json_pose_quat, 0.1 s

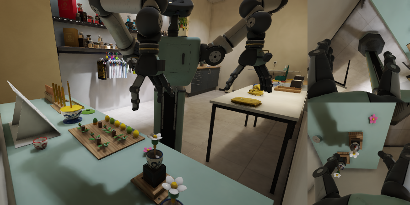R 565 -82 277, 1 0 -100, -82 57 -1, 98, tips 0 -59 145, 23 102 129, 0 57 146, -23 103 129. L 399 297 306, 0 0 -100, 0 -100 0, 126, tips 0 76 145, 23 -74 147, 0 -74 147, -23 -74 147. Base. Camera 1053 -27 412, -96 -7 -27, -8 100 2
{"right": {"position": [0.565, -0.082, 0.277], "rotation": [0.005, -0.463, 0.886, -0.001], "gripper": 0.098, "thumb": [0.000, -0.059, 0.145], "index": [0.023, 0.102, 0.129], "middle": [0.000, 0.057, 0.146], "ring": [-0.023, 0.103, 0.129]}, "left": {"position": [0.399, 0.297, 0.306], "rotation": [0.001, 1.000, 0.000, -0.001], "gripper": 0.126, "thumb": [0.000, 0.076, 0.145], "index": [0.023, -0.074, 0.147], "middle": [0.000, -0.074, 0.147], "ring": [-0.023, -0.074, 0.147]}, "base": [0.000, 0.000, 0.000]}

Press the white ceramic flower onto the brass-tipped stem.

{"right": {"position": [0.547, -0.092, 0.286], "rotation": [0.001, -0.463, 0.886, 0.000], "gripper": 0.100, "thumb": [0.000, -0.060, 0.145], "index": [0.023, 0.102, 0.130], "middle": [0.000, 0.058, 0.146]}, "left": {"position": [0.400, 0.297, 0.305], "rotation": [0.001, 1.000, 0.000, 0.000]}}
